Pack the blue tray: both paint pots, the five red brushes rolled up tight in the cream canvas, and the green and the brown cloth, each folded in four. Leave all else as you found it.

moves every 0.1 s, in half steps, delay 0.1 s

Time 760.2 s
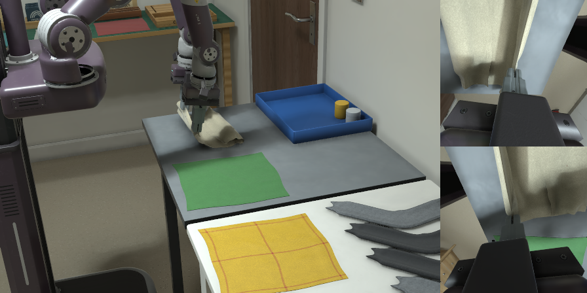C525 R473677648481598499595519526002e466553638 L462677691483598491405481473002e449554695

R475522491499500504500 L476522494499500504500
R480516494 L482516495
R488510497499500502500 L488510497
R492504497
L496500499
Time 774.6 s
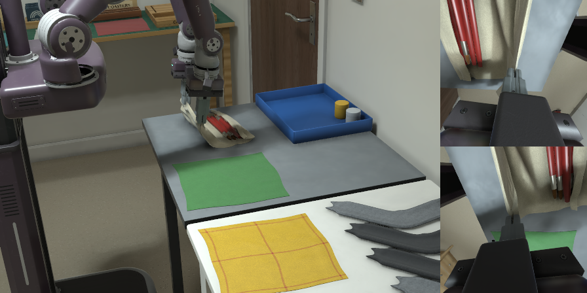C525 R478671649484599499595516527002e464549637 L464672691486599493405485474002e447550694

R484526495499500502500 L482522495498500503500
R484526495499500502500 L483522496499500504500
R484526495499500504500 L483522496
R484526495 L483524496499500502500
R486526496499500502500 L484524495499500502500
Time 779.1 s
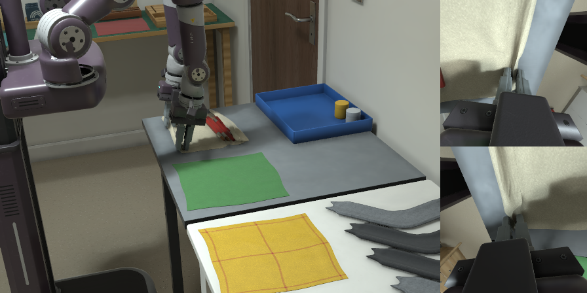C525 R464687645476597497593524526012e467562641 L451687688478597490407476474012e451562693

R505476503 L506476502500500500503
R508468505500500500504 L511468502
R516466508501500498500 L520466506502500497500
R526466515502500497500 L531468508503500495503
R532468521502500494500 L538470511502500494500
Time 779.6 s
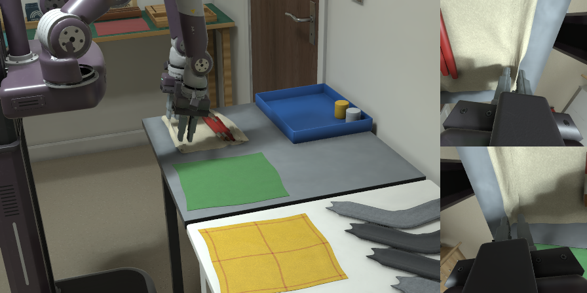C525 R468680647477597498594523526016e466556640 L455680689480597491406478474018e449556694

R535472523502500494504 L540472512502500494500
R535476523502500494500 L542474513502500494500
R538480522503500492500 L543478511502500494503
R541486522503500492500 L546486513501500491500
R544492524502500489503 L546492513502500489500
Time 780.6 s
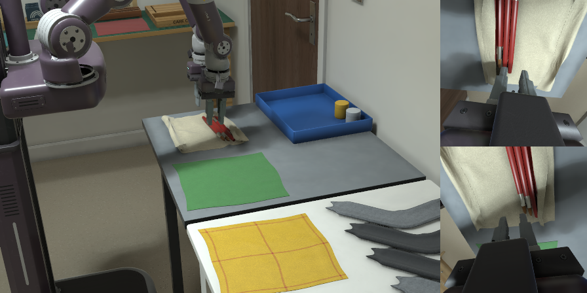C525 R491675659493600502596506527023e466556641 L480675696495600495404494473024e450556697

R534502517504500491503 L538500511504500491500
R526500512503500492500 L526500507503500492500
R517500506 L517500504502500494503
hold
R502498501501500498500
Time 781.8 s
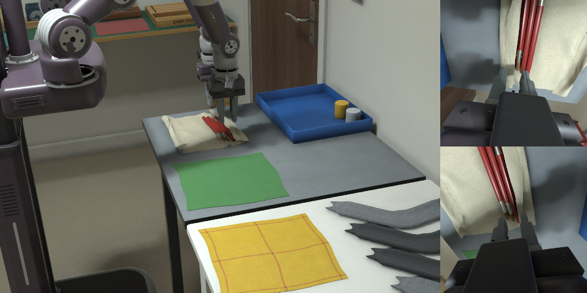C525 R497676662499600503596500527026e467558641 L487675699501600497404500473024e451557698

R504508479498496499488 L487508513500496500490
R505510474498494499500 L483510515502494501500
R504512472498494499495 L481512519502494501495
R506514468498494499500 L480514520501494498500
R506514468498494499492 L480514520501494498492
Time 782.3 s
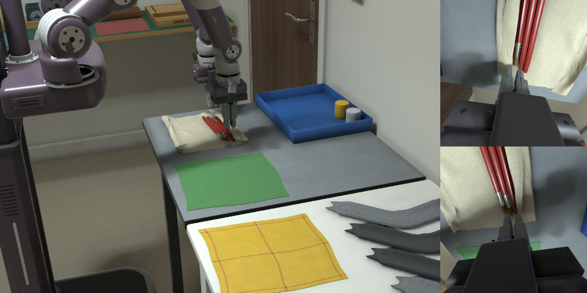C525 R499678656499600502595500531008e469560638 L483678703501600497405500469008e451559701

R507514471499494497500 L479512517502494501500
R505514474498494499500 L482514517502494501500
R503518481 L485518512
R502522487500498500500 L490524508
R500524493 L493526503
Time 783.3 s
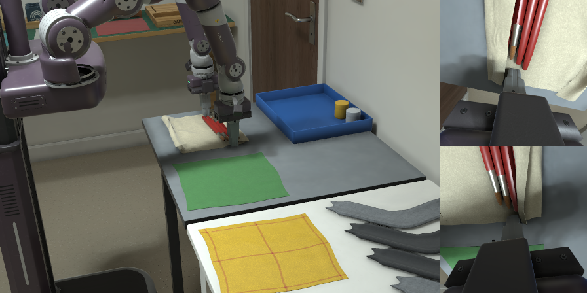C525 R501688649499600502593500536000e473567635 L478688707501600498406500465000e453565704

hold
hold
R502498501 L500498500
R503498502 L503498502500498500500
R507498504 L507498504
R509500504 L509498504
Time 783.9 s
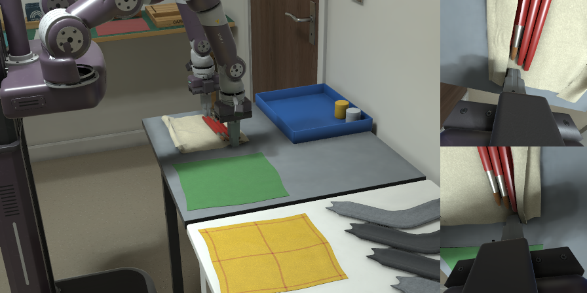C525 R502688649499600502593500536000e473567636 L479688707501600498407500464000e453566704

R509500504 L509498504
R508498503 L509498504
R509496504 L509498504
R509498504 L508498503
R509498504 L509498504
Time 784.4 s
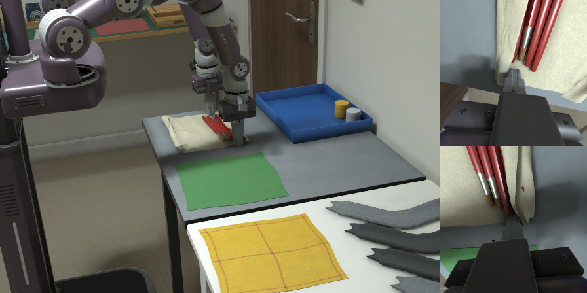C525 R505688650499600502593500536000e474569636 L482688709500600498407500464000e454567704

R509498504 L509498504
R509498504 L509498504
R509500504 L509498504
R509498504 L511498502
R509498504 L511498502
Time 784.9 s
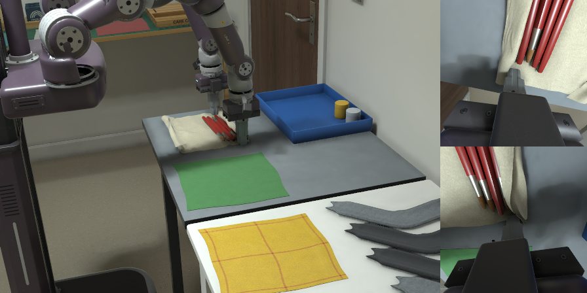C525 R508688652499600502593500536000e475570636 L485688710501600498407500464000e454568705

R509498504 L508498503
R509498504 L509498504
R509498504 L509498504
R509498504 L509498504
R509498504 L509498504
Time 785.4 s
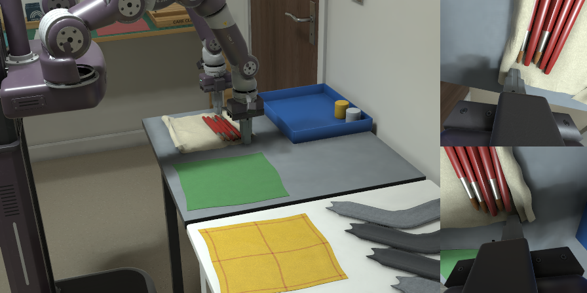C525 R511688653499600502593500536000e475572636 L488688711500600498407500464000e455569705

R509498504 L509498504
R509498504 L509498504
R509498504 L509498504
R509498504 L509498504
R509498504 L508498503
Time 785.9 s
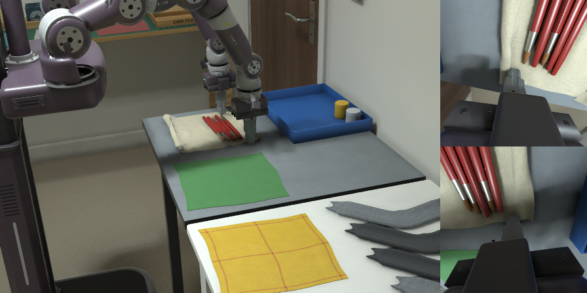C525 R514688654499600502593500536000e476574636 L491688712500600498407500464000e455571706

R509498504 L509498504
R509498504 L509498504
R507498504 L508498503
R503500502 L503498502
L502498501
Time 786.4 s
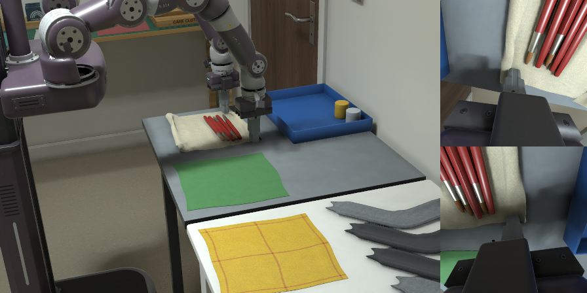C525 R516688655499600502593500536000e476576636 L493688713500600498407500464000e455572706

R500498500
hold
R498498499
hold
R497494498 L498494499
R497488498 L496488499
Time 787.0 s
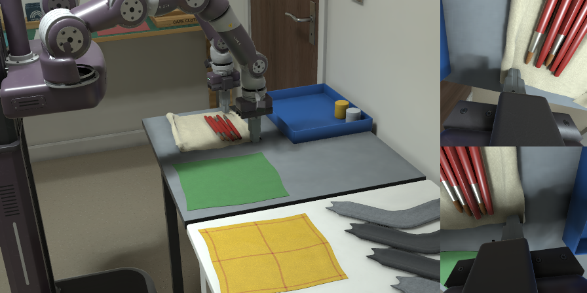C525 R516688655499600502593500536000e476576636 L494688713501600498407500464000e455572706

R494480498 L494480501
R493472500501500498512 L493472500500500500510
R485470509 L492470505500500500507
R476476518500500500517 L490476508500500500507
R471482526 L490482512
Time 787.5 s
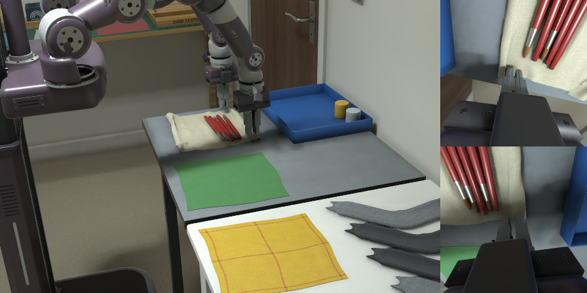C525 R513682657500600502593499536024e474569637 L492682714501600498407500464006e454566707

R468486531500500500514 L491484513500500500504
R467488533 L491484513
R467488533500500500512 L488486514502500501504
R468488531 L488486514
R468492531499500502510 L491486513500500500504
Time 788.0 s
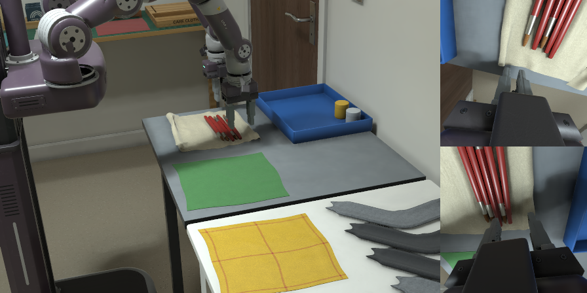C525 R505679665501600502593499536050e469565643 L490678718501600499407500464014e452563709

R467498533 L492490512
R468502534500500500510 L492492509500500500504
R469504532 L492494509
R469506532500500500507 L492494509
R470506531 L493494507
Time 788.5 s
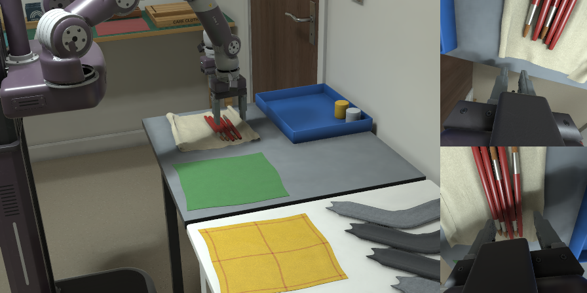C525 R497680674500600501593499536077e465565649 L488677721501600498407500464022e451561711

R474506529502500501503 L494494506500500500504
R480504520 L495496504
R487502513 L496498502
L497498501
R497500501
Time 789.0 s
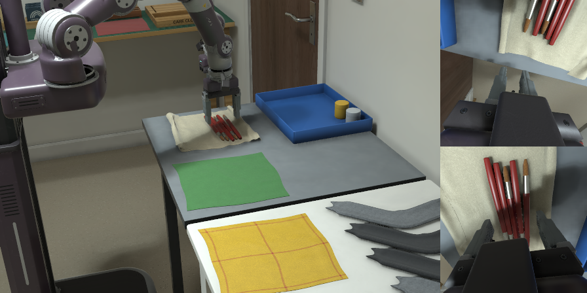C525 R493681679500600501593500536080e462566653 L487676722501600498407500464026e450560712

hold
hold
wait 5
R499500497
R499502497
R499506497
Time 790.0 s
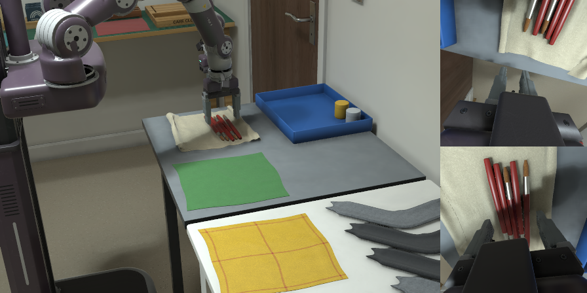C525 R493682679500600502593500536080e462567653 L487676722501600498407500464026e450560712

R498510499
R498516499
R498518499
R499516497
R501512498
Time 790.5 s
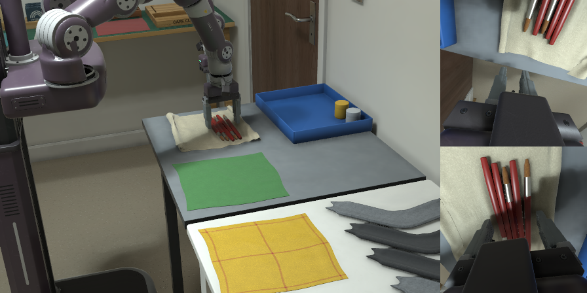C525 R493686679500600502593500536080e463570653 L487676722501600498407500464026e450560712

R499508497500498500500
R498506499
R498502499
hold
hold
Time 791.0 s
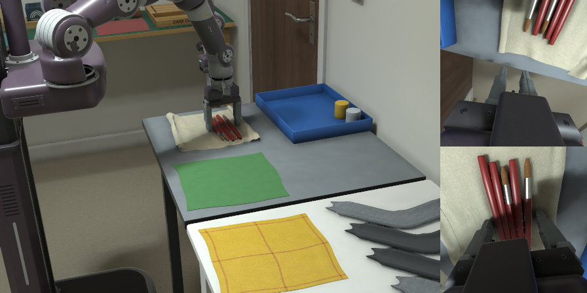C525 R494688679499600501593500536080e464572653 L487676722501600498407500464026e450560712

R498498499500500500497
R498498499500500500496
R498498499501500498509
R499498497501500498497
R498498496500500500497
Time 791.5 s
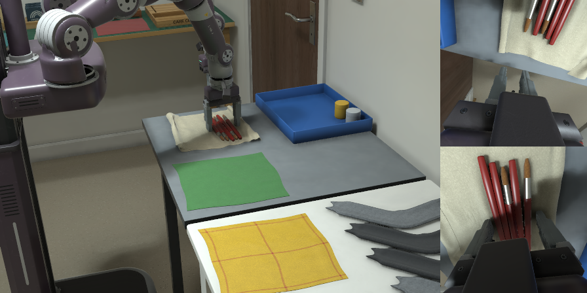C525 R494688679500600502593499536072e463572653 L487676722501600498407500464026e450560712

R497498498500500500497
R498498499500500500497
R498498499
hold
R497498498500500500497
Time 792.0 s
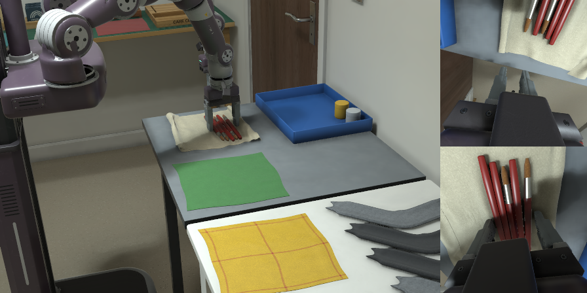C525 R494688679500600502593500536073e463572653 L487676722501600498407500464026e450560712

hold
hold
R498500499500500500497
hold
R498498499500500500497
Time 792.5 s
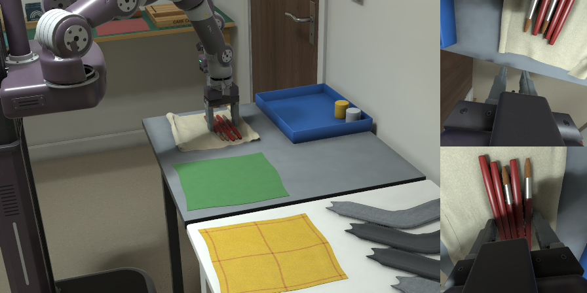C525 R493688679500600501593500536067e463572653 L487676722501600498407500464026e450560712

hold
R498498496500500500497
hold
R498498499500500500497
R498498499
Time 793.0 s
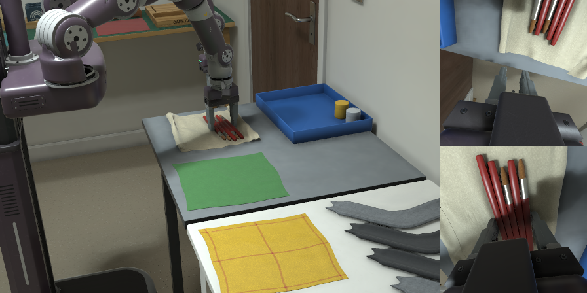C525 R493688679500600501593500536060e463572653 L487676722501600498407500464026e450560712

hold
hold
hold
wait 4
R498498499500500500506
hold
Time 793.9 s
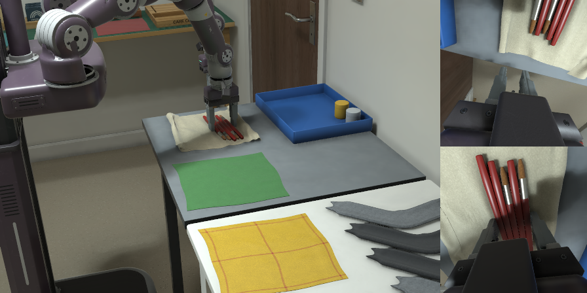C525 R493688679500600501593500536065e463572653 L487676722501600498407500464026e450560712

hold
hold
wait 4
R498494499
R498492499
R498486499
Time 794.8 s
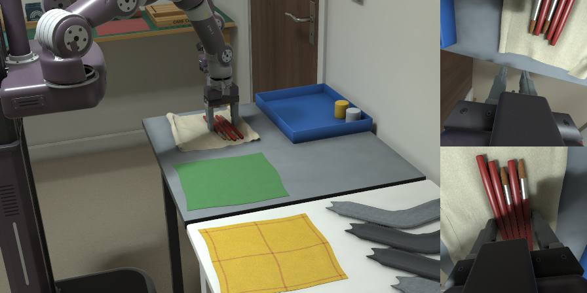C525 R493687679500600501593500536066e463571653 L487676722501600498407500464026e450560712

R497482498501502498497
R493480496
R489482495502500501495
R482488491502500501495
R478494490500500500495
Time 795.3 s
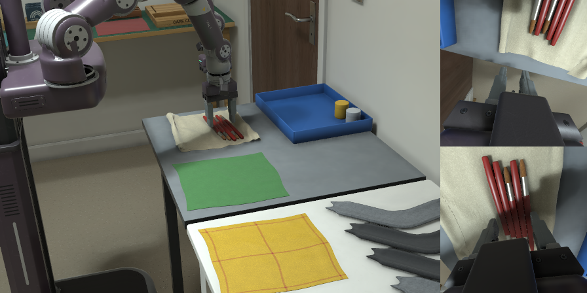C525 R492683679500600502593500536058e462567653 L487676722501600498407500464026e450560712

R474498488500500500495
R475498491500500500495
R478500490500500500495
R483502494500500500495
R491506496500500500495
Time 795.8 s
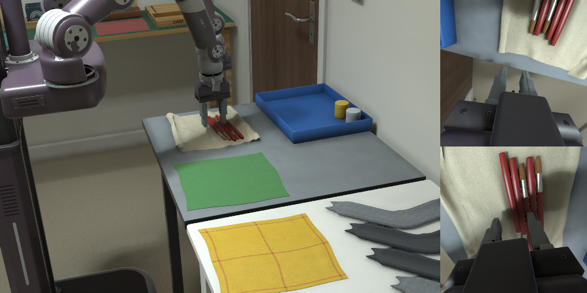C525 R486683676500600502593499536045e460564653 L487676722501600498407500464026e450560712

R497506498500500500495
R499504497500500500495
R499500497500500500495
R498498499500500500496
hold
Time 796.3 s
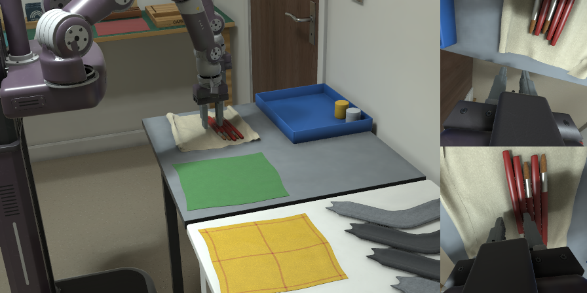C525 R486685676500600502593499536034e460565653 L488676722501600498407500464026e450560712

R498498499
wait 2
R498502499
hold
R498504499
hold
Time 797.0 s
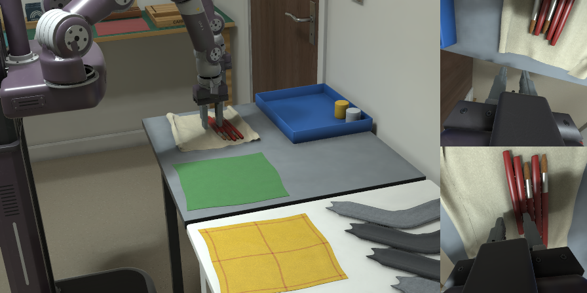C525 R485685676500600502593499536034e460566653 L487676722501600498407500464026e450560712

R498504499
hold
R498504499
hold
R498498499
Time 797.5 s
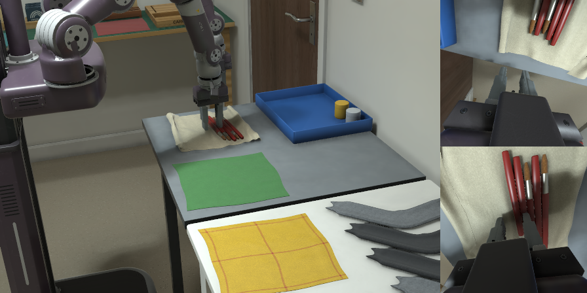C525 R485686676500600502593499536034e461566654 L487676722501600498407500464026e450560712

hold
hold
hold
hold
hold
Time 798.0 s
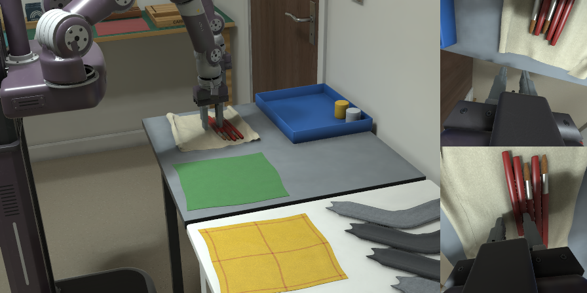C525 R485686676500600502593499536034e461566654 L487676722501600498407500464026e450560712

hold
R499498497
hold
R498500496
hold
